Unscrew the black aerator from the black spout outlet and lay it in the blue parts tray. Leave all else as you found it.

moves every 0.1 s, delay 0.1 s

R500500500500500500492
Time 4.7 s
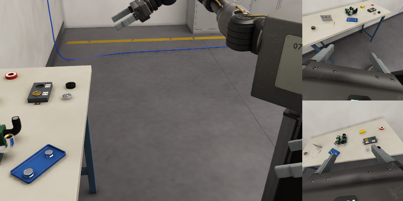C532 R465595533414546479480508598110e557581596 L564607368425554537554518583110e673588327

R495501497500499499500
R486503492499499498483
R471507483498497496500
R457512474498496494492
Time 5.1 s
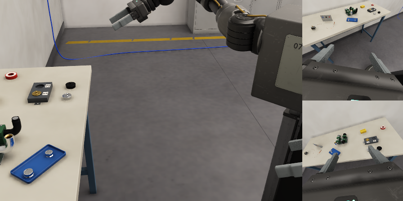C532 R462595531415548478479509597093e554580595 L564607368424554537554518583110e673588327

R448515468498497493500
R445516466499498492492
R445516466500501493500e433499467
R447516467502505494492
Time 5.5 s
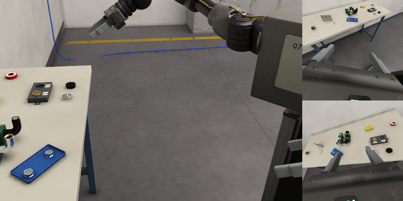C532 R442601519421555473477513596077e533578588 L564607368425554537554518583110e673588327

R448517467503509496500
R447519466503510497492
R448520465503511498500
R449521466504511498491
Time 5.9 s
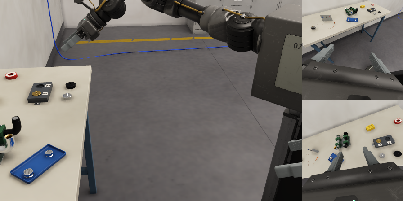C532 R421608506423561483487511599061e507581570 L564608368425554537554518583110e673588327

R451523465504512499500
R452524464504512499492
R455526463503513500500
R457529463503513500500
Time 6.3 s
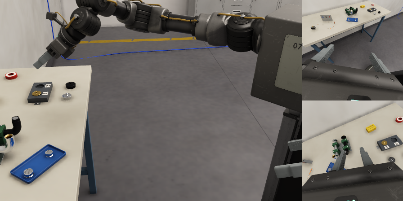C532 R402618492423564498502507600044e488593545 L564608368425554537554518583110e673588327

R461534464503514501500
R465538465503514501500
R473542470503514501500
R480545476503514501500
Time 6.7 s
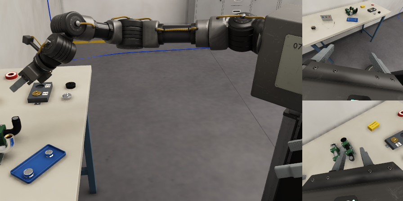C532 R388632478425564514520503598044e480600520 L564608368425554537554518583110e673588327

R488540486503513502500
R494529494502510502500
R498516499501506502500
R500505501
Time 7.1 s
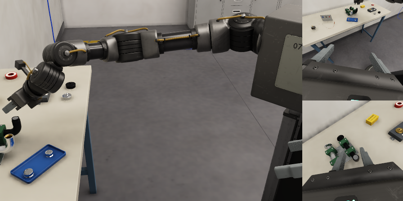C532 R383646473427563527535500594044e479605504 L564608368425554537554518583110e673588327

hold
R500499501500500500500
R500500500
hold
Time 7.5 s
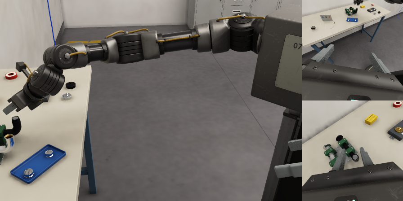C532 R383647473427562528536500593044e479606503 L564607368425554537554518583110e673588327

hold
R501500500500501500500
R501505501500505500500
R501511501500508500500
R500516501500510500500
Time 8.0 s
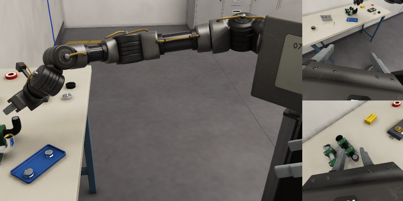C532 R384647473428562530538500592044e479606502 L564607368425554537554518583110e673588327

R500516501500511500500
R501515501500512500500
R501513501500511500500
R501510500500511500500e504497468
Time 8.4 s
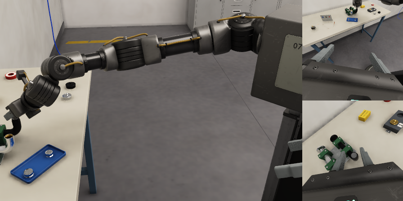C532 R384653474433563540551500586044e480608493 L564608368425554537554518583110e673588327

R501506500501510500500e504494467
R501502500501507500500
hold
R500499501
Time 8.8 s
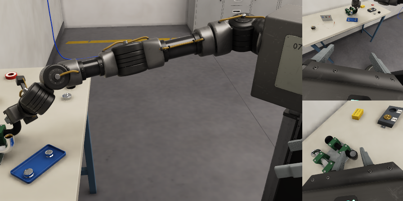C532 R384656474439562549562499579044e482606481 L564608368425554537554518583110e673588327

R500499500500500501460
R500500500500500501460
R500500500500500500460
R500500500500500500466
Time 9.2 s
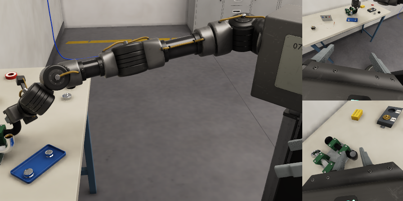C532 R384656474439562549562500578034e482606481 L564607368425554537554518583110e673588327

hold
hold
hold
hold
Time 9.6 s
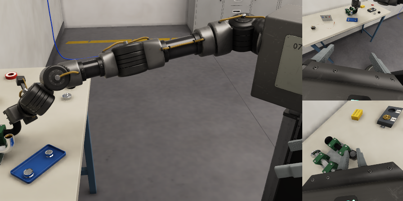C532 R384656474439562549562500578023e482606481 L564608368425554537554518583110e673588327

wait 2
R499499500500493500500
R499499499500485500500
R498499499499474500500
R498499499499466500500
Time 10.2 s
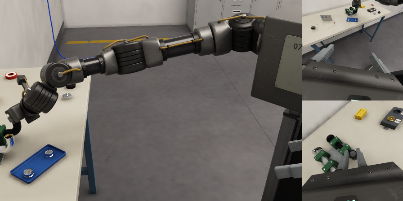C532 R384656474434562542553500585023e481607488 L564608368425554537554518583110e673588327

R499499499500460500500
R500500498501458501500
R501500498501457500500
R502500498501457500500
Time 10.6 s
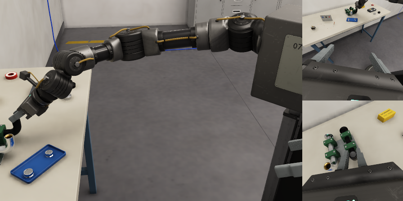C532 R383656473421562502503500600023e481608516 L564607368425554537554518583110e673588327

R502500498501458499500
R502500498501458500500
R502500498501459500500
R502501498501460500500
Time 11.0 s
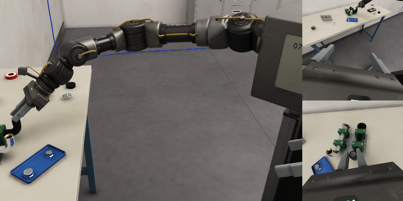C532 R383656472433562459449501586023e483605531 L564607368425554537554518583110e673588327

R503501499501467500500
R502502499501476500500e488490454
R502500499501486501500
R501500500
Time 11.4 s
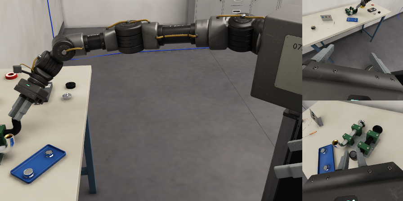C532 R384656472454562436419500558023e480602520 L564608368425554537554518583110e673588327

hold
R501500501500499500500
hold
hold
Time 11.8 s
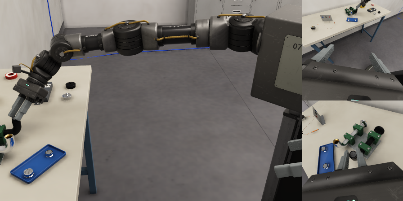C532 R384656472456562435417500556023e479601515 L564607368425554537554518583110e673588327

hold
R501500501500500500511
hold
hold
hold
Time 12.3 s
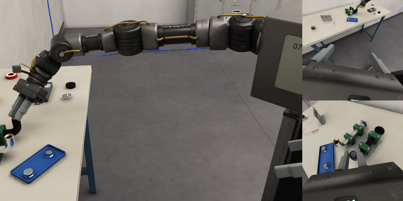C532 R384656472456562435417500556024e479601515 L564608368425554537554518583110e673588327

R500501500501502499500
R500502500501509499500
R500501500500516500500
R499498502500527501500
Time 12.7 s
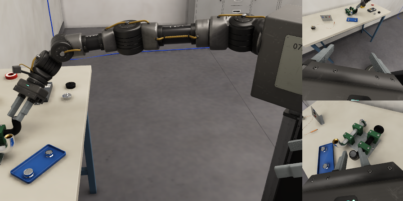C532 R384657471454563437420500559034e480602518 L564608368425554537554518583110e673588327

R499496502500537501500
R499497502500545500500
R499499501500552500500
R499500501500558500500
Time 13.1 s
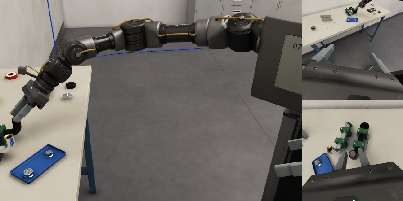C532 R383656473431563464454500589034e483605531 L564607369425554537554518583110e673588327

R499500502500559501500
R499498502501557501500
R501499501501551500500e498505403
R504501499502540499500
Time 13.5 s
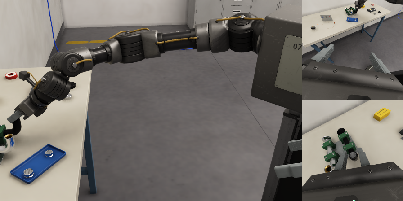C532 R382656474425562521528502596034e480609508 L564607368425554537554518583110e673588327

R506503501502528499466
R504500501502515500500
R502498502501505500500
hold
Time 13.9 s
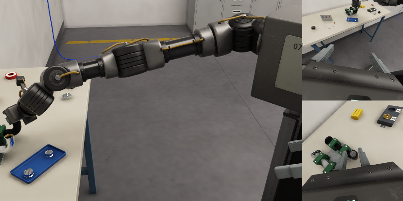C532 R384656474440562550564500577028e482607481 L564608368425554537554518583110e673588327

hold
hold
R500499500500497500500
R499499499500491500500
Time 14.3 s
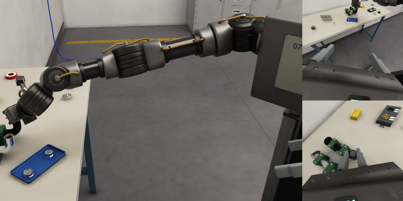C532 R384656474440562550564500577023e482607481 L564608368425554537554518583110e673588327

R499499499500481500500
R498499499500470500500
R498499499500462501500
R499499499501459501500
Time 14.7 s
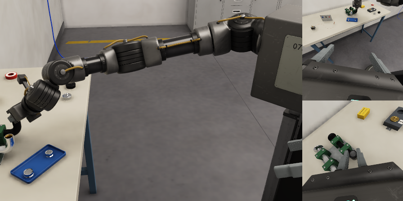C532 R384656474431563535546500589023e480610497 L563608368425554538554518582110e673588327

R499499499501458501500
R500500498501458500500
R500500498501457500500
R500500498501457500500
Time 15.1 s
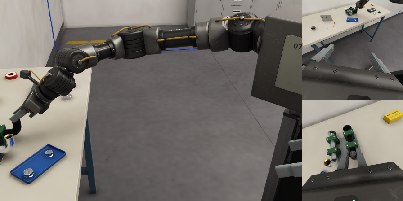C532 R384656473422562493492501600023e482608524 L564607368424554537554518583110e673588327

R500500498501458500500
R500500498501460500500
R501501498501463501500
R501502498500470501500e488489459
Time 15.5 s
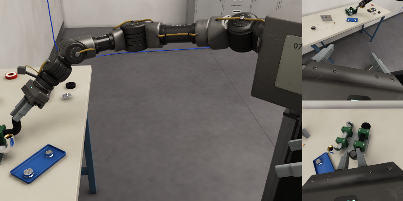C532 R384656472439563452439501579023e483605530 L564607368424554537554518583110e673588327

R501502498500479501500
R500500498501488501500
R500500499
hold
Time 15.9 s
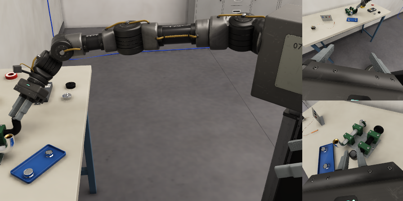C532 R384656472456562435418500557023e479601515 L564608368425554537554518583110e673588327

hold
hold
hold
hold
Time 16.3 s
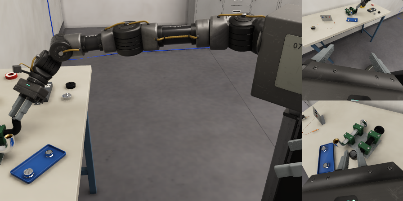C532 R384656472456562435417500556023e479601514 L564607368425554537554518582110e673588327

R500500498
hold
hold
R500500498500500500511
hold
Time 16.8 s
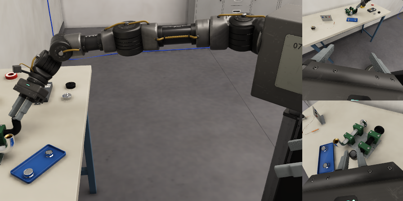C532 R384656472456562435417500556023e479601514 L564607368425554537554518582110e673588327

hold
hold
hold
R500499501
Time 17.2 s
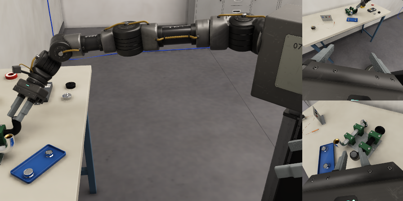C532 R384656471456562435417500556034e479601513 L564608368425554537554518583110e673588327

R500502501500503500500
R500502501500509500500
R500500501501514500500
R499496502501521500500
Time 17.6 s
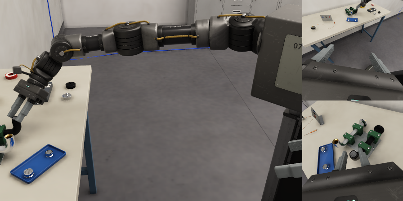C532 R384657471453562437420500560034e480602518 L564608368425554537554518583110e673588327

R499497501500531500500
R499498501499540501500
R499499501500547501500
R499499502500554500500
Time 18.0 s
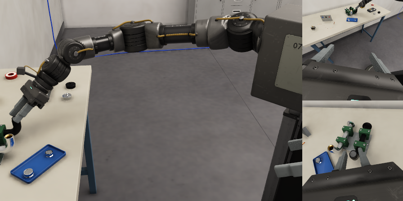C532 R384657472434563459448500585034e484606531 L564607368425554537554518582110e673588327

R499500502500559500500
R499499502500560501500
R500498501501558501500e495509400
R503500500502547499500
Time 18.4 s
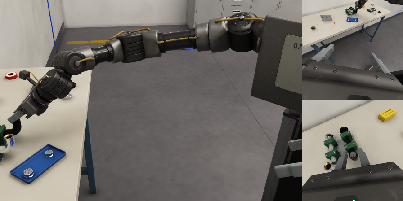C532 R383656473423562514520502598034e481611512 L564607368425554537554518583110e673588327

R506502500502533498466
R504499501501518500500
R503498501501508500500
hold
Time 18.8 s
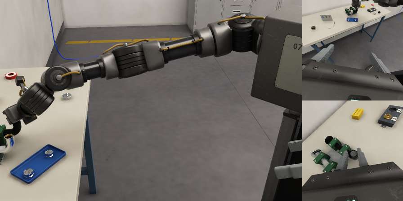C532 R384656474440563549563500577024e482609483 L564608368425554537554518583110e673588327

R500499499501499500500
R500499499500492500500
R499499498500484500500
R498499498500472500500
